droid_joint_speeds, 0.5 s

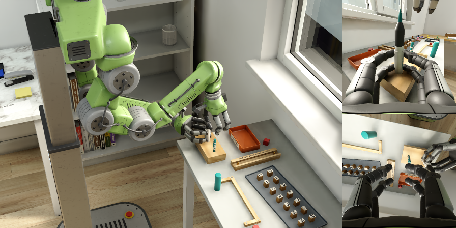R joints -6 -32 80 75 112 152 19, 451 -176 189, 15 -6 -99, -19 98 -9, 27, tips 18 -22 147, 18 21 147, -18 22 147, -18 -22 147. L joints -15 -17 9 79 124 -51 -14, 456 -69 67, 58 -82 0, -82 -58 0, 12, tips 19 14 145, 18 -14 145, -18 -14 145, -18 14 146. Torso joints 726. Base. Camera -183 -1490 1382, 25 75 -61, 95 -33 -1

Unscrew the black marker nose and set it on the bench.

[-0.38, 0.49, -0.03, -0.71, 0.13, 0.00, -0.25, 0.78, 0.000, 0.000, 0.000, 0.000, 0.000, 0.000, 0.000, 0.000, 0.000, 0.000, 0.000, 0.000, 0.00, 0.01, -0.01, -0.02, 0.02, 0.00, -0.02, 1.00, 0.000, 0.000, 0.000, 0.000, 0.000, 0.000, 0.000, 0.000, 0.000, 0.000, 0.000, 0.000, 0.005, 0.000, 0.000, 0.000]
